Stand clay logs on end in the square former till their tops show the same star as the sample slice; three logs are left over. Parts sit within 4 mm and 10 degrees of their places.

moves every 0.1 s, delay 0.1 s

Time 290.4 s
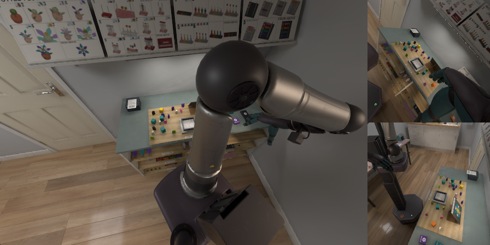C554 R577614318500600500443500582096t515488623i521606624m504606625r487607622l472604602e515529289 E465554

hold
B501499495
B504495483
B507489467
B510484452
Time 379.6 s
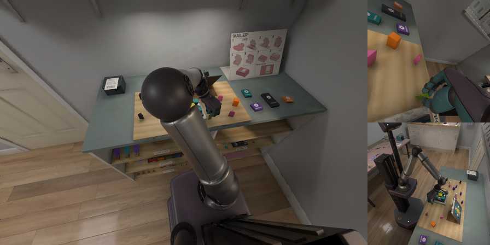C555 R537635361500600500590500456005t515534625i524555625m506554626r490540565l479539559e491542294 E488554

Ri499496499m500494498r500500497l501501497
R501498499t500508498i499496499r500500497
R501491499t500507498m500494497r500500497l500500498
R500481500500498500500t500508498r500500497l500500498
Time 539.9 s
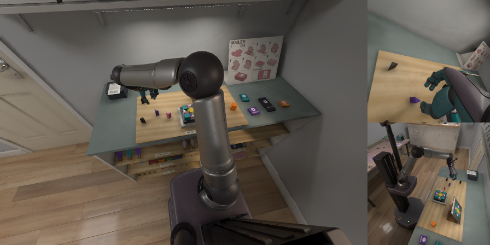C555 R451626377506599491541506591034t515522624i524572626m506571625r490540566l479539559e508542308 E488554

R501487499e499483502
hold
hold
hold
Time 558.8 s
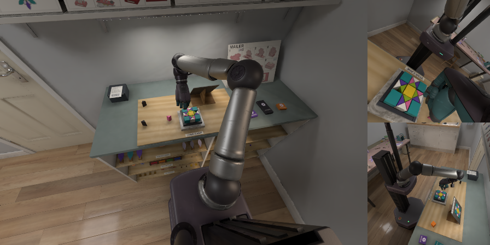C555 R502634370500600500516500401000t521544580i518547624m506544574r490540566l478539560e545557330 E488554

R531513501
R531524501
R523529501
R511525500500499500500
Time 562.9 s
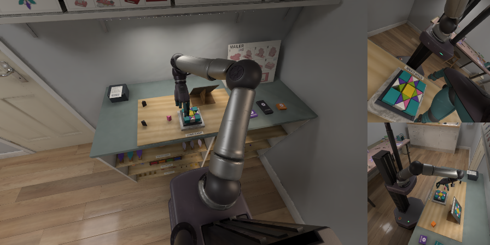C555 R500634370500600500517500401096t515488623i523601626m507606625r490540566l478539560e544558331 E488554

hold
hold
R498498499t500511501i501491499m500488500
R496497499
R494497499t500513500i500491499m500488500
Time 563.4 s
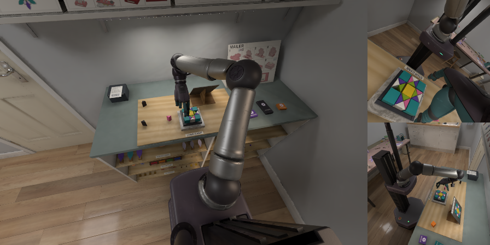C555 R500634370500600500517500401088t515495624i524595626m507599625r490540566l478539560e543558331 E488554

R493497499t500512500i500489500m500488500
R492497499500501500500t500514500i500487500m500488500
R489497499t500514500i500488500m500488500
R485498498t500512500i500488500m500488500
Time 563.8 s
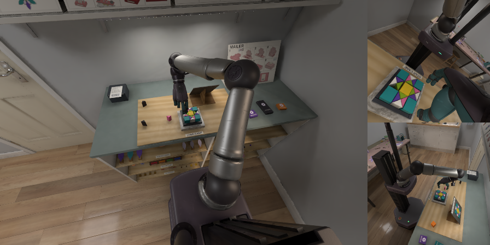C555 R497633370500600500516500401057t515511624i524581625m507583625r490540566l478539560e542558332 E488554

R482498498500501500500t500510500i500488500m500488500
R480499498t500509500i500493500m500489500
R479499499500501501500t500508500i500495500m500495500
R479501498500501501500t500503500m500496500
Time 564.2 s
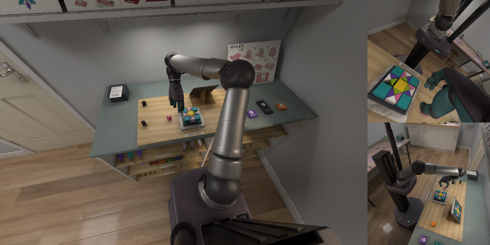C555 R491633370500600500515500401030t515524624i524569625m507569625r490540566l478539560e538559333 E488554

R479503499500502500500t500499500i500499500m500499500
R479506499t501504499i500497499m500496499r500500499l501501499
R480508499500502500500t501500500i500499500m499500500l501500500
R481509498t500505499i500497499m500498499l500500499
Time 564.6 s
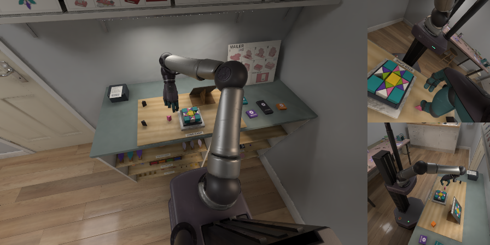C555 R484634370500600499514499401024t515527624i524566625m507565625r490540566l479539559e534562335 E488554

R482510498t500510498i499495499m500496499r500500497l500500498
R485513498501501501500t499500500i500501500m500501500r500500501l500500501
R489517499t500496501i500503501m500502501l500500501
R492519499500501500500m500503501r500500502
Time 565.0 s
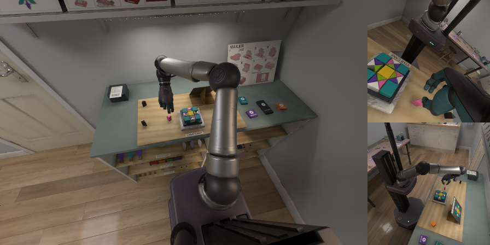C555 R478638370500600500512500401018t515531623i523564625m506565624r490540565l479539559e531564337 E488554

R494519499500501500500
R495517499
R497515499
R499512499500501500500
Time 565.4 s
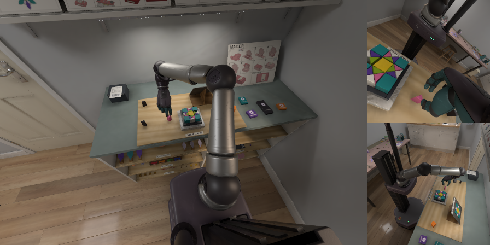C555 R476644369500600500511500401024t515527624i523566625m506566625r490540566l478539559e530567339 E488554

R500510499
R500509499
R500508499
hold
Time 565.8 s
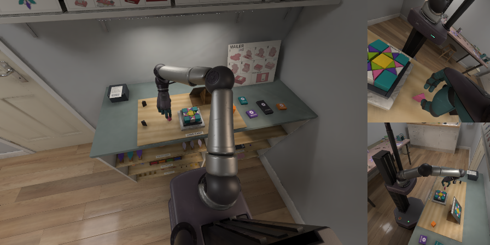C555 R475648369500600500510500401024t515527624i523566625m506566625r490540566l478539559e529569340 E488554

hold
hold
hold
R501507499t500505500i500495500m500495500
R502513499501501500500
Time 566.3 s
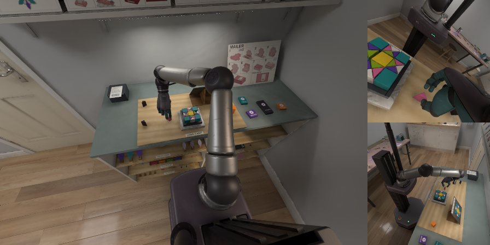C555 R475649369500600500510500401024t515527624i523566625m506566625r490540566l478539559e529569341 E488554

R502513499i500495500m500495500
Rt500504500i500495500m500495500
Ri500495500m500495500
Rt500504500i500495500m500495500
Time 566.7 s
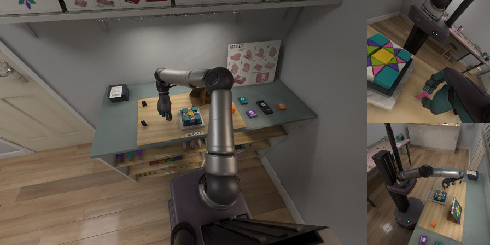C555 R476653369500600500509500400011t515533624i524559626m506559625r490540566l478539559e530570341 E488554

Rt500504500i500495500m500495500
Rt500499500i500494500m500500499
Rt500504499i500498499m500498499
R501498500t501511497i499497498m500495498r500501498l501500498
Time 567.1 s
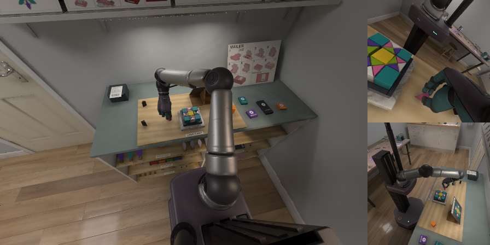C555 R476653369500600500509500400007t515533625i524554626m506556625r490540566l478539559e530570341 E488554

R501490500t501515496i499497498m500494498r500500497
R502478499501500501500t501513496i498495498r500500497l501501497
R509462499503499501500i498493498m499493497r500500497
R519450499506498501500r500500497l501501498
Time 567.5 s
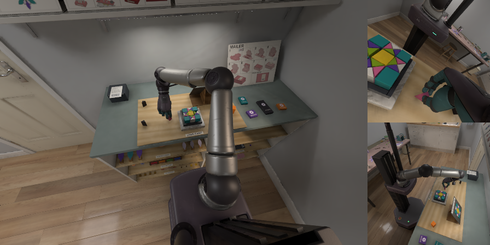C555 R476649369499600501509501400004t516536624i524555626m507556626r490540563l479540557e531567339 E488554

R536451500510496501500r500500497l500500498
R550460500512496501500
R562475500513495501500r500501497l500500498
R568487501513495502500
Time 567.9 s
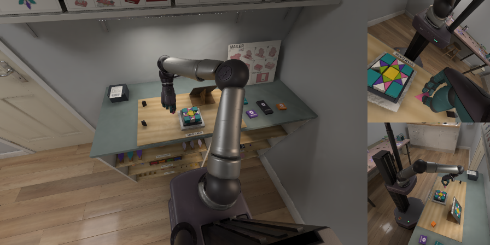C555 R487634370498599512513512402004t515536624i523554626m506556625r490540560l479540554e540554328 E488554

R571495501512495502500r500501497l500501498
R569499501511496502500
R557503501508497501500
R541506501505498500500t501513496i499493497m500493497r500501499l500501499
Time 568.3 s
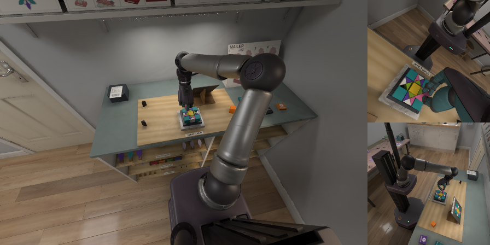C555 R510632372494597525518526405004t515536624i523554626m506556625r490541557l478541552e551546315 E488554

R523505500503499500500t501512496
Ri499494497r499501499
Rr499501499
hold
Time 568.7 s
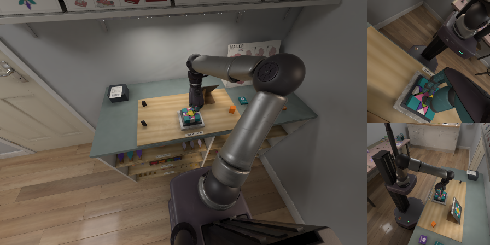C555 R517634372493596529519529406004t515536624i524554625m507556626r490542556l478542551e553545312 E488554

hold
R501503499502499501500
R502506498504498502500
R502507498
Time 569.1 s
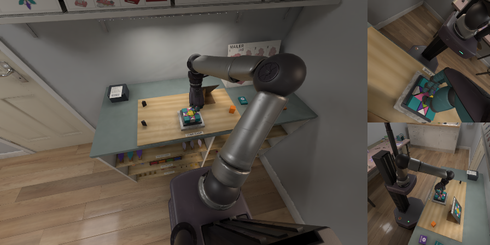C555 R518634372493595530519530407004t515536624i524554625m507556626r490543556l478542551e554544312 E488554

R501506498
hold
hold
hold
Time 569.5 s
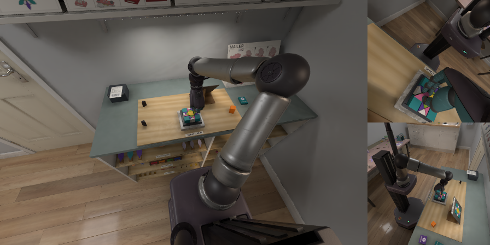C555 R518636372491594532520533408004t515536624i524554625m507556626r490543556l478542551e554544311 E488554

hold
R499500497
R498500496
R498500495
R499499496
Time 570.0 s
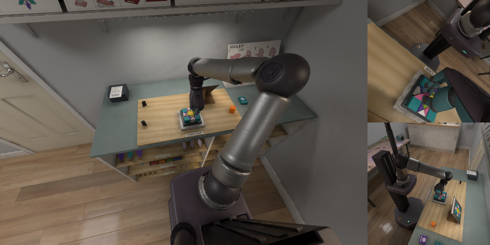C555 R517637371491594532520533408004t515536624i524554625m507556626r490543556l478542551e554544311 E488554

R500500497499500500500
R500500500496500500500
R500502503492500499500
R499502506488500498500
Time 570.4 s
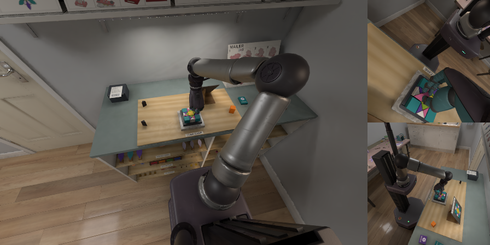C555 R517637371492596528520529407004t515536624i524554625m507556626r490543556l478542551e554545313 E488554

R499502505490500498500
hold
R500500500498500499500
hold
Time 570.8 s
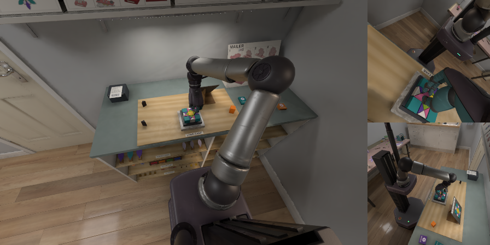C555 R517637372493598520521520404004t515536624i524554625m507556626r490543556l478542551e553549318 E488554

hold
hold
hold
R500506503494500499500
R500512506488500498500
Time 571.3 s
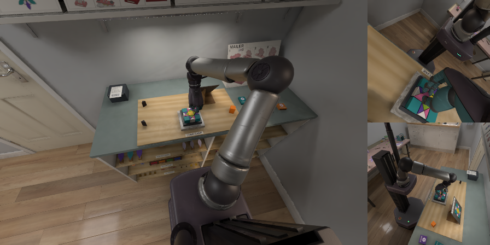C555 R517638372494598518521519404004t516536624i524554625m507556626r490543556l478542551e553550320 E488554

R500516508486500497500
R499516506488500497500
R500511503492500498500
R500506501
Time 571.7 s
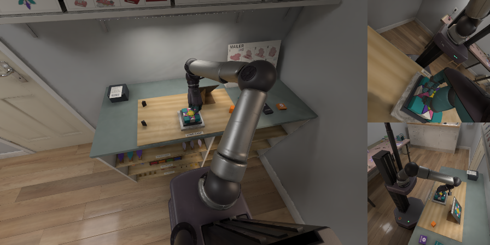C555 R517643374497600504521504402004t516536624i524554625m507556626r490543556l478542551e551558329 E488554

R500502501
R500501500
hold
hold
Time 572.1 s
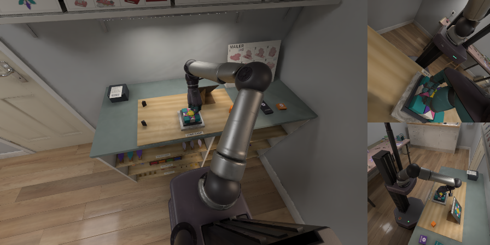C555 R517644374497600502521503402004t516536624i524554625m507556626r490543556l478542551e551559330 E488554

hold
hold
Rt501506498i499497499m500496498
Rt500501500i500499500m500499500
Rt500498500i500502500m500502500
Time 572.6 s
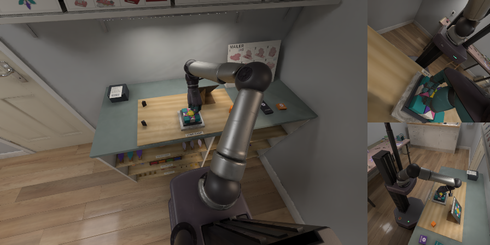C555 R517644374497600502521503402006t516535625i524555625m507556626r490543556l478542551e551559330 E488554

Rt500496500i500504500m500504500
Rt500490500i500512500m500512500r500499502l500499501
Rt500489500i500515500m500514500r501497503l500500503
Rt500493500i499510500m500509500r500498506l500499503
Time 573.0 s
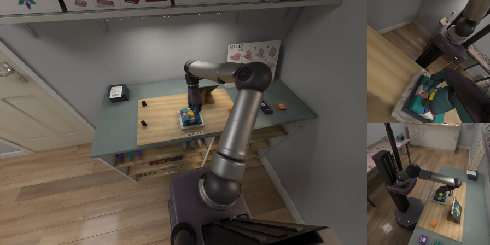C555 R517644374497600502521503402026t516526625i524566625m507567626r490541558l478541552e551559330 E488554

Rr500499504l501498506
Rr500500503
Rr500500502
R501494499r500500502l500500502
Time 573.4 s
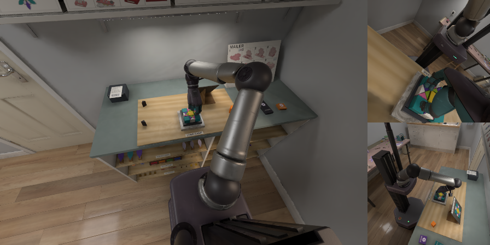C555 R517644374497600502521503402032t515523625i523570625m507570626r490540563l478539558e551559330 E488554

R501485499r500500502
R500469499499501500500r500500502
R499452499r500500502
R486450496497505499500l501500500
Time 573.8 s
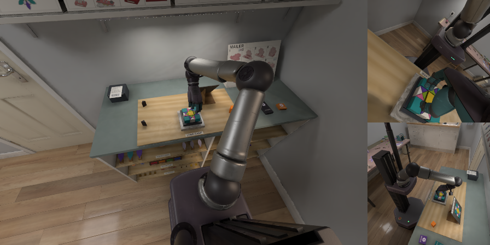C555 R517636374497600502520502402032t515523625i523570625m507570626r490540565l478539559e550556328 E488554

R467462492494510498500
R448479488492514498500
R437492486490516498500
R440498486491515498500
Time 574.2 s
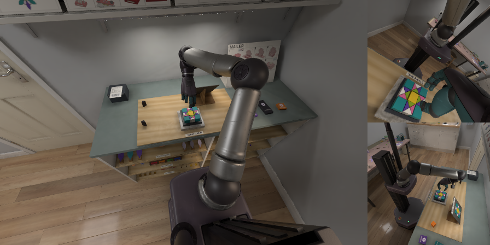C555 R503626371499600495507495400032t515523625i523570625m507570626r490540566l479539559e544556330 E488554

R452502488493512499500
R469503492
hold
R494501498499501501500
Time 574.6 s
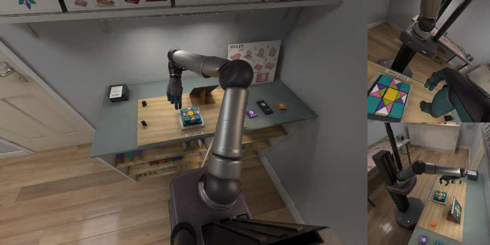C555 R490627368500599489497489401032t515523625i523570625m507570626r490540566l479539559e538559333 E488554

hold
hold
hold
R501499499
